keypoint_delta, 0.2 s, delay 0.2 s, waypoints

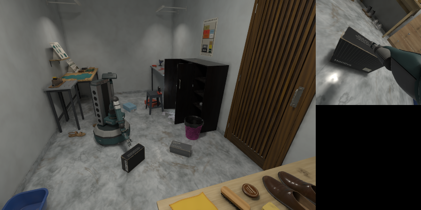R -396 1219 1515, 2 100 -2, 52 -3 -85, 29, tips 55 104 74, 27 143 97, 4 153 101. Base. Camera 1460, 0 41 91, 100 0 0

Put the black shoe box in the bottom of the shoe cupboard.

R549469430506501490501499498t500500501i500499500m500500500 B500500500
